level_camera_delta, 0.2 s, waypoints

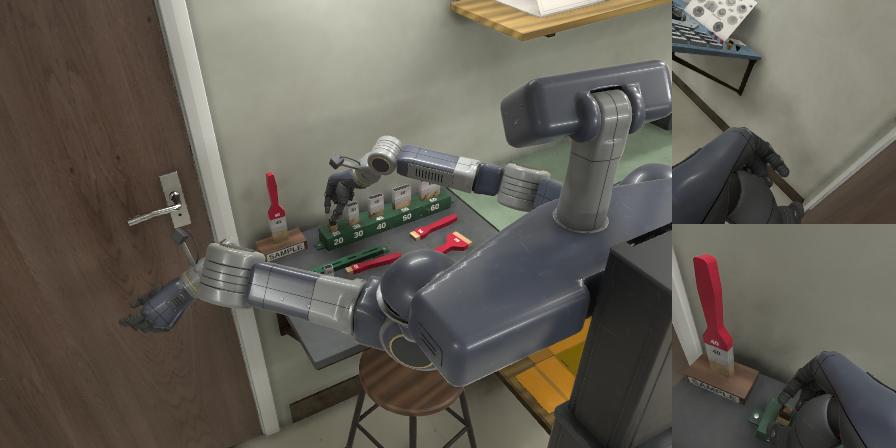R -72 846 1174, -36 91 -20, -43 3 90, 11, tips 15 28 125, 15 65 126, 7 44 74, -10 40 67, -22 39 61. L -488 840 851, -86 44 24, 24 -4 97, 18, tips 15 -24 125, 16 -70 126, 6 -44 74, -10 -40 66, -21 -39 59. Base. Camera 959, -4 60 80, 100 7 0

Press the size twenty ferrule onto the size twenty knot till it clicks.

R500500460503503495505t500497500i499503500m500500500r500500499l500500499 L500500499500501500499t500500500i500500500m500500500r500500500l500500500 B500500500
